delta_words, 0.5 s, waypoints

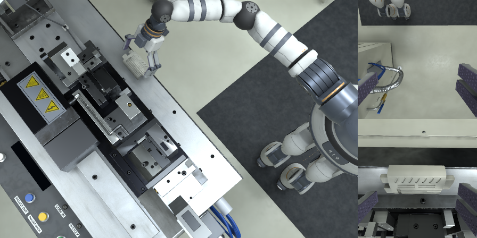R -160 1166 483, -44 82 -37, 64 0 -76, 120. L 443 987 -165, 0 100 0, 64 0 -77, 120. Camera 1206, -1 97 23, 100 1 0

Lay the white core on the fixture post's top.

R left 5 down 24 near 4 tipaway 0 open 1 L right 0
